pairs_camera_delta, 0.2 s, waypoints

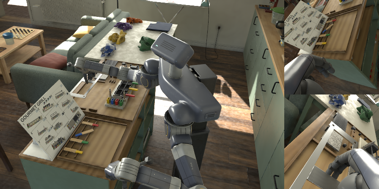R -399 -104 1913, -3 81 59, 26 -57 78, 26, tips 15 25 124, 23 67 125, 6 67 125, -10 42 56, -22 42 51. L -94 364 1081, -2 82 58, 49 51 -70, 66, tips 15 -6 125, 24 -88 126, 6 -87 125, -10 -40 66, -21 -39 59. Base. Camera 1154, 3 -82 -58

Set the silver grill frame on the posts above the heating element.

R: position x=+41 y=-22 z=+0 rotation rx=-0.1 ry=+0.1 rz=-0.1 grip=-15 thumb thumb_x=+2 thumb_y=+25 thumb_z=-8 index index_x=-2 index_y=-14 index_z=-4 middle middle_x=-1 middle_y=-11 middle_z=-4 ring ring_x=+0 ring_y=-1 ring_z=+0 little little_x=+0 little_y=+0 little_z=+0 | L: position x=+0 y=+0 z=+0 rotation rx=-0.1 ry=+0.0 rz=+0.0 thumb thumb_x=+0 thumb_y=+1 thumb_z=+0 index index_x=+0 index_y=+0 index_z=+0 middle middle_x=+0 middle_y=+1 middle_z=+0 ring ring_x=+0 ring_y=+0 ring_z=+0 little little_x=+0 little_y=+0 little_z=+0 | base forward=+0 left=+0 turn_left=+0.0
